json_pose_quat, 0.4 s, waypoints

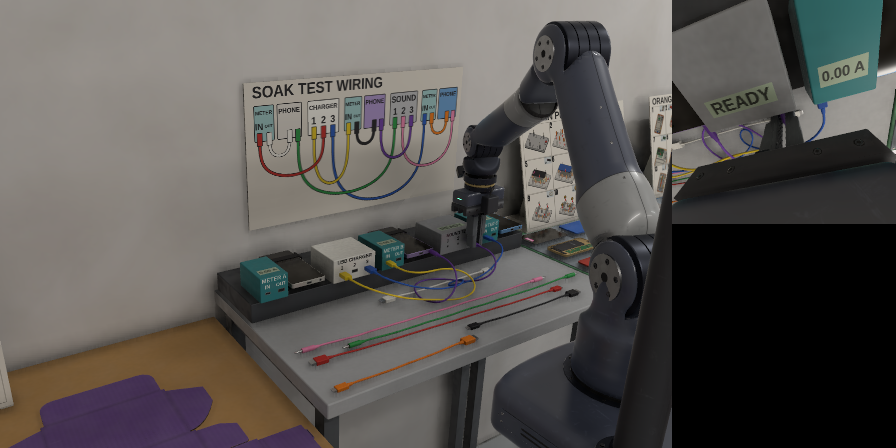R 539 -167 66, -1 0 -100, -1 -100 0, 8. Base. Camera -379 798 591, 78 -51 -35, -54 -84 1
{"arm": {"position": [0.539, -0.167, 0.066], "rotation": [0.001, -1.000, 0.005, 0.004], "gripper": 0.008}, "base": [0.000, 0.000, 0.000]}

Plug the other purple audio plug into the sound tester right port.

{"arm": {"position": [0.550, -0.168, 0.067], "rotation": [0.000, -1.000, 0.006, -0.001], "gripper": 0.000}}
